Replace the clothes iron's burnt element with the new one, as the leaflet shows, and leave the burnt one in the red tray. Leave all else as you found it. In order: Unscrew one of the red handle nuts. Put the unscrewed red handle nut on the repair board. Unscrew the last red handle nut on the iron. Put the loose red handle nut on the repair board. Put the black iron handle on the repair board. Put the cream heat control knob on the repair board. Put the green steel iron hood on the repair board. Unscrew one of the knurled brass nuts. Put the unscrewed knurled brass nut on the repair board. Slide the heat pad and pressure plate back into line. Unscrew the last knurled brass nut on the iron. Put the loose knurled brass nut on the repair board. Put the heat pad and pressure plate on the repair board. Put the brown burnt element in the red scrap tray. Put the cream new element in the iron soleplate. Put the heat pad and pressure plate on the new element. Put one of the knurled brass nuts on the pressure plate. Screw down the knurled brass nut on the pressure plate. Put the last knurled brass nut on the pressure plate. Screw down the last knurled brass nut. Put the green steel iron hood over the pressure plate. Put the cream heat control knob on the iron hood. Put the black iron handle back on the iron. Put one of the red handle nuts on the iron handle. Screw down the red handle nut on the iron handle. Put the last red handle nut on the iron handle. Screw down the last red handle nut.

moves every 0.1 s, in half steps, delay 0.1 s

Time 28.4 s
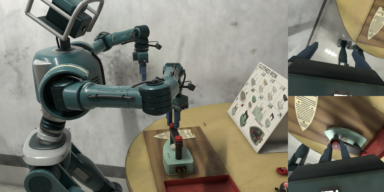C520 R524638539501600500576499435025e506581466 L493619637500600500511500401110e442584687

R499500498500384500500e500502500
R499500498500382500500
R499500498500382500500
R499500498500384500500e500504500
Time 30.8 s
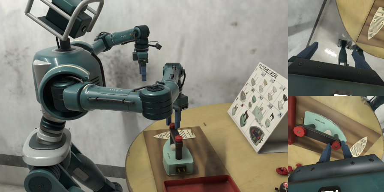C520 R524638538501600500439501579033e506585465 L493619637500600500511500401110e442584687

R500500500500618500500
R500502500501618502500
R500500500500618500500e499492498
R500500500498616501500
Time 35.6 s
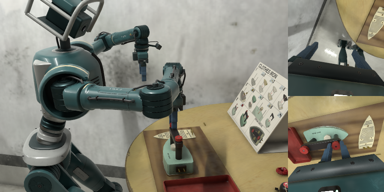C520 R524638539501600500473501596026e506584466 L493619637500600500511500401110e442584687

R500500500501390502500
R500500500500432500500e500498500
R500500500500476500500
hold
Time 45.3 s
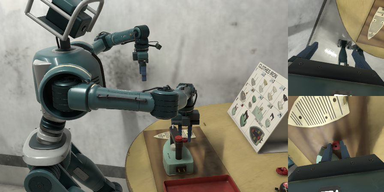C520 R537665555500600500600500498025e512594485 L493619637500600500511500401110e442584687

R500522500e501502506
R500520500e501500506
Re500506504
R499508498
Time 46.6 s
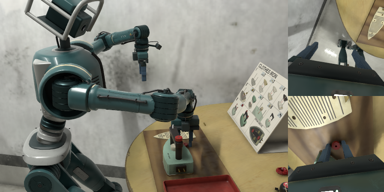C520 R537669555501600500600499498036e512596486 L493619637500600500511500401110e442583688

R500454500
R500432500
R500414500
R500402500e499446494
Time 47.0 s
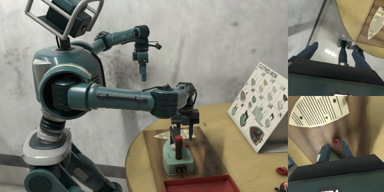C520 R537660555501600500600499497036e512592485 L493619637500600500511500401110e442583688

R499396498e498442496
R499406494498510501500e495454491
R498424488498524501500e493462488
R495450473499552503500e491472475
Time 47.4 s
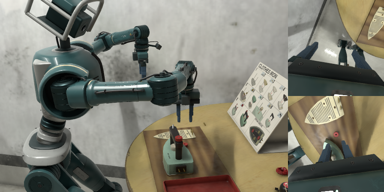C520 R537639554501600500600499494036e511581483 L493619637500600500511500401110e442584687

R491470462501578502500e489478467
R490486457500588500500
R490496456498590501500
R490498457498592501500
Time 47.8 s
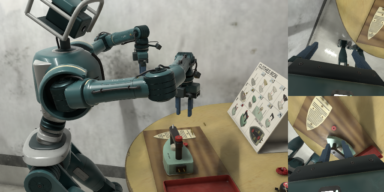C520 R535631547501600500584500446036e509576476 L493619637500600500511500401110e442584687

R490500456498592501500
R490502456500590500500e482492458
R490502456500590500500e480488459
R490500457501592502500e480490463
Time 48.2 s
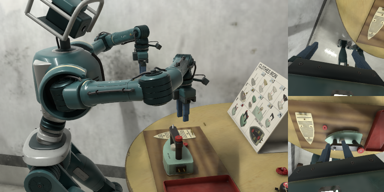C520 R533631537501600500530500405036e505575467 L493619637500600500511500401110e442584687

R490500457499592503500
R490500456498592501500
R490500456500590500500
R490500456500590500500
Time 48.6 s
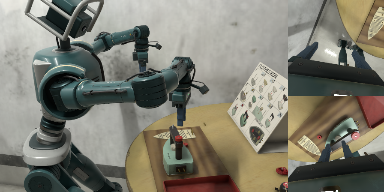C520 R530631528500600500462500407036e501573459 L493619637500600500511500401110e442584687

R490500456498590501500e475494466
R490500457498592501500e473492467
R491500459500588500500e473498467
R493500465500574500500e476498472
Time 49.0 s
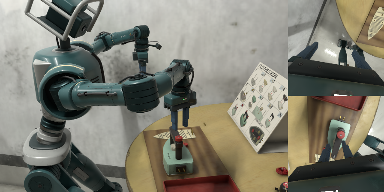C520 R528631518501600500412500453036e495573451 L493619637500600500511500401110e442584687

R495500473500556500500
R497500486498530501500
hold
hold
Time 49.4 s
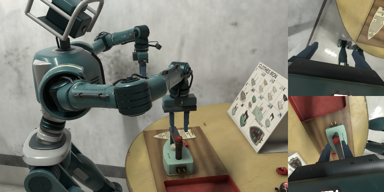C520 R527631512501600500400501493036e491573446 L493619637500600500511500401110e442584687

R499516498500500500500
R498530496500502500500
R498532496
R499526498
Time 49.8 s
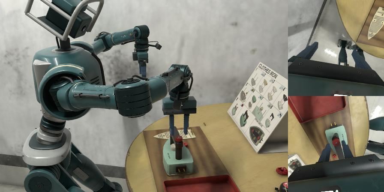C520 R527634512500600500400500494036e491574446 L493619637500600500511500401110e442584687

R500520500
R500516500500500500464
hold
R500502500
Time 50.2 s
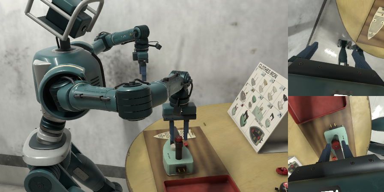C520 R527639511500600500400500494032e491576446 L493619637500600500511500401110e442584687

hold
R500500500500492500500
R500500500500450500500
R500500500500406500500
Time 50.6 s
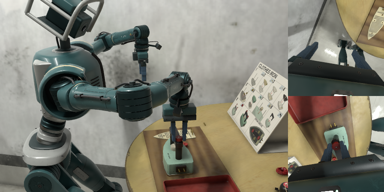C520 R527639511500600500400500492026e491576446 L493619637500600500511500401110e442584687

R498500501500388500500e500498500
R498500501502384499500
R498500501502382499500
R497500499500382500500
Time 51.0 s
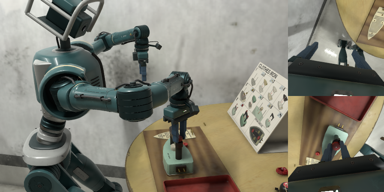C520 R527639512501600499434500425026e491577446 L493619637500600500511500401110e442584687

R497500499500382500500e499502498
R497500499501382502500
R497500499501382502500
R498500496500384500500e499504498
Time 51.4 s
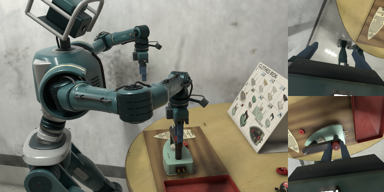C520 R527639512501600499518499402026e492578446 L493619637500600500511500401110e442584687

R498500496500384500500
R498500496501382502500
R500500496500382500500e496498497
R500500496500384500500
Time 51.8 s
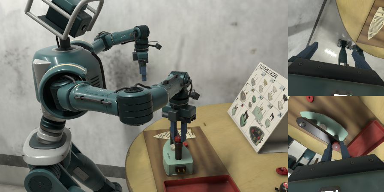C520 R527639512501600500588499452026e492579445 L493619637500600500511500401110e442583688

R502500495500384500500
R502500495500382500500
R503500496500384500500e500500500
R503500496500384500500
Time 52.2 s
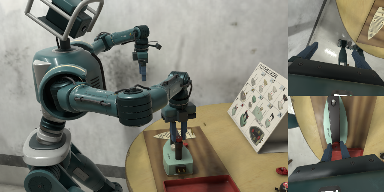C520 R526639512501600500593499538026e491580445 L493619637500600500511500401110e442584687

R504500498499382498500
R504500498499382498500e499500498
R504500498500384500500
R504500500500384500500
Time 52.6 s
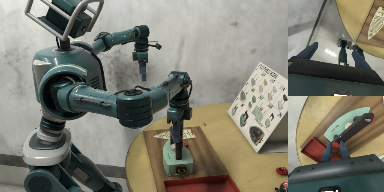C520 R526639512500600500529500596026e491580445 L493619637500600500511500401110e442584687

R504500500502382499500e500502500
R503500501502390499500
R501500502502432499500
R502500504502476499500
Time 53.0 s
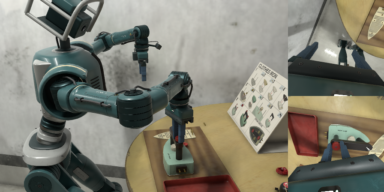C520 R526639511500600499447501585026e492581445 L493619637500600500511500401110e442584687

hold
hold
R502500504502502499510
R502500504502502499507
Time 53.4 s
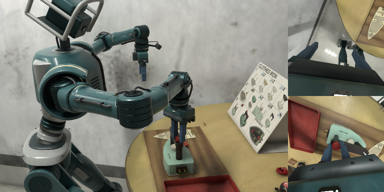C520 R526639511500600499438501578026e492581445 L493619637500600500511500401110e442584687

hold
hold
R499500498500508500500
R500500500500550500500
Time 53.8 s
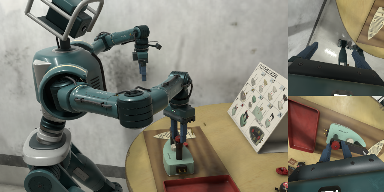C520 R527639512501600500438501579033e492581445 L493619637500600500511500401110e442584687

R500500500500594500500e500496500
R500500500500612500500
R500500500500616500500
R500500500500618500500e498492501
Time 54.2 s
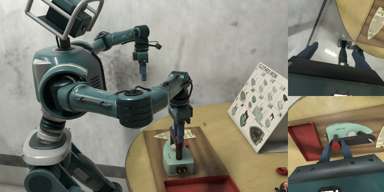C520 R527639512501600500491500600033e492581445 L493619637500600500511500401110e442583688

R500500500500618500500
R500498500500616500500
R500500500498616501500
R500502500498618501500e503496501
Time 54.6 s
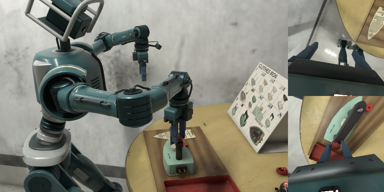C520 R527639512501600500572499570033e491580445 L493619637500600500511500401110e442584687

R500500500500618500500
R500500500500618500500e496490497
R500502500500616500500
R500498500500616500500
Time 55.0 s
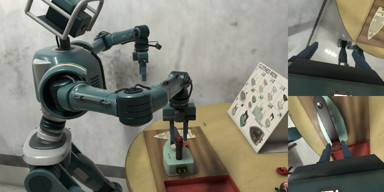C520 R527639511501600500599499488033e491579445 L493619637500600500511500401110e442584688

R500498500500618500500
R500500500500618500500e500494500
R500500500500616500500
R500500500500616500500
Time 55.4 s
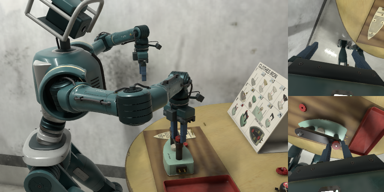C520 R527639511501600500553499415033e491578445 L493619637500600500511500401110e442584687

R500502500500618500500e501496502
R500500500500618500500
R500500500500616500500
R500500500500616500500e498490501
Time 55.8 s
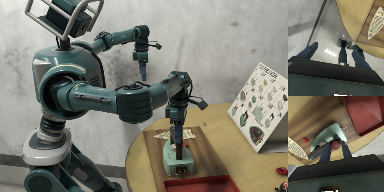C520 R527639512501600500468500405033e491577445 L493619637500600500511500401110e442584687

R500500500500618500500
R500498500500618500500
R500500500500610500467
R500500500500568500500
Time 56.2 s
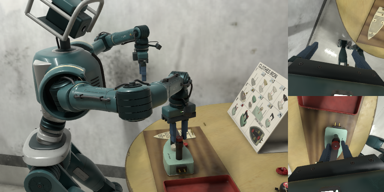C520 R527639511501600500406501465033e491576446 L493619637500600500511500401110e442584687

R500500500500524500500
R498500501
R498500501500490500500
R498500501500450500500e500496500
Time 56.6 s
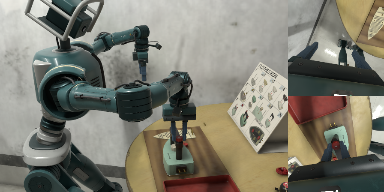C520 R527639511501600500400501495025e491576446 L493619637500600500511500401110e442584687

R498500501500406500500
R498500501500386500500
R498500501500382500500e500502500
R498500501500382500500
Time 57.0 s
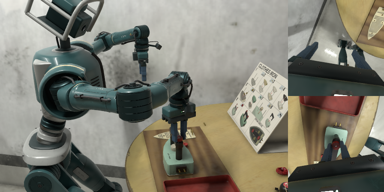C520 R527639511501600499419500441025e491577445 L493619637500600500511500401110e442584687

R498500501501380502500
R498500501501380502500e499502498
R498500501500382500500
R498500501500382500500
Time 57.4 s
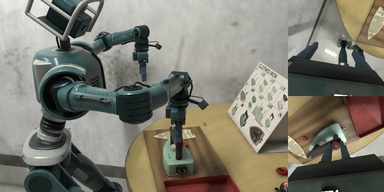C520 R527639511501600500495500400025e491577445 L493619637500600500511500401110e442584687

R498500501500382500500
R498500501500382500500e500500500
R498500501501382502500
R498500501501382502500
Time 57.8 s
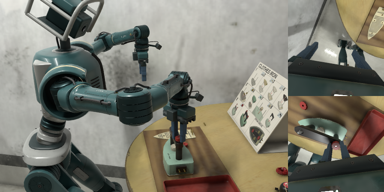C520 R527639511501600499574499433025e491578445 L493619637500600500511500401110e442584687

R498500501500382500500e500500500
R498500501501382502500
R498500501501382502500
R498500501501382502500
